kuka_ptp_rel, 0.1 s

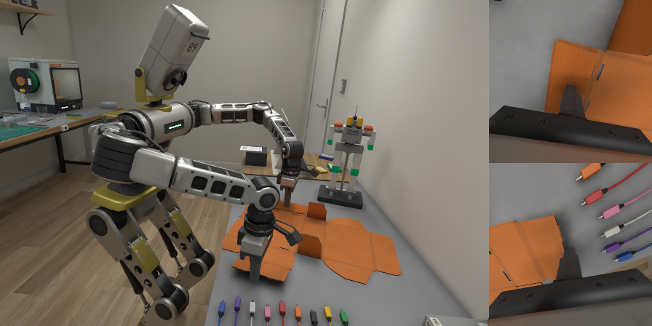R joints 101 45 -117 84 -80 73 -145, 506 -280 27, 0 -1 -100, 1 -100 1, 0. L joints 97 28 -112 84 -81 72 -126, 500 135 18, 0 0 -100, 2 -100 0, 0. Torso joints 310. Base. Camera 637 -804 488, -30 90 -33, 94 34 6

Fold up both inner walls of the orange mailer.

R: PTP_REL {A1 0.88, A2 -0.42, A3 0.54, A4 0.39, A5 0.43, A6 1.11, A7 0.75}
